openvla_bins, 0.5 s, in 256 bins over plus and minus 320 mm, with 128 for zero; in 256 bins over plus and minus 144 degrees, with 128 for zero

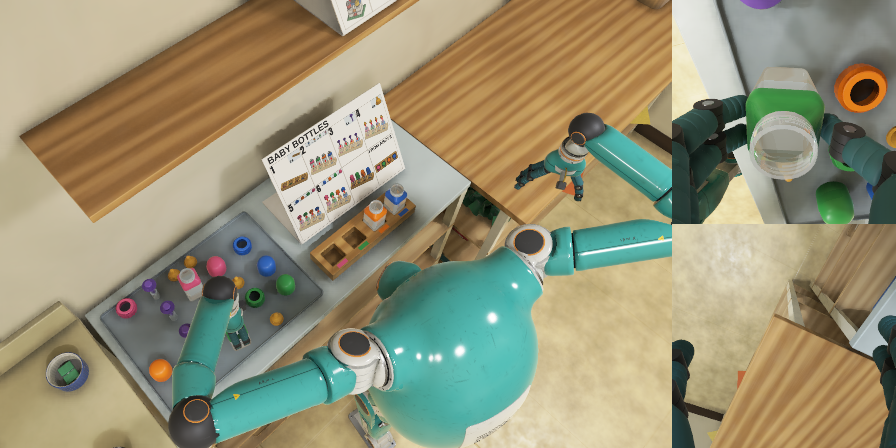R 535 -88 1407, -1 49 87, -95 -27 13, 126, tips 0 -75 146, 12 74 147, -12 74 147. L -252 264 1400, -1 50 86, -47 -77 44, 45, tips 0 31 145, 12 -31 146, -12 -31 147. Base. Camera 1453, 2 -49 -87

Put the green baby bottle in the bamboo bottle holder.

128 128 128 128 128 128 255 128 128 128 128 128 128 128 128 128 148 101 122 128 127 126 61 128 128 128 128 128 128 128 128 128 128 128 128
